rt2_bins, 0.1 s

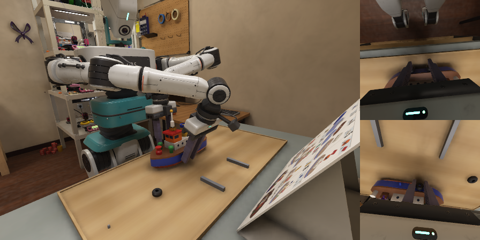R 478 -25 860, -41 0 -91, 1 -100 0, 27. L 327 8 859, 8 1 -100, -4 100 0, 54. Base. Camera 837 -449 1161, -65 70 -29, 74 67 -3

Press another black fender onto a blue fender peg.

0 135 128 128 129 123 126 255 119 128 127 127 132 122 146 128 128 128
